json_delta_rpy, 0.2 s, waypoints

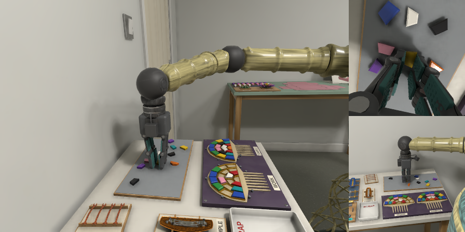R 837 186 29, 0 0 -100, -100 5 0, 17. Camera 689 742 338, 16 -94 -29, -99 -15 -4

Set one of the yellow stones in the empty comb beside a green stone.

{"arm": {"position": {"x": -8.9, "y": 0.8, "z": 16.6}, "rotation": {"roll": 0.0, "pitch": 0.0, "yaw": 5.5}, "grip": 0.12}}
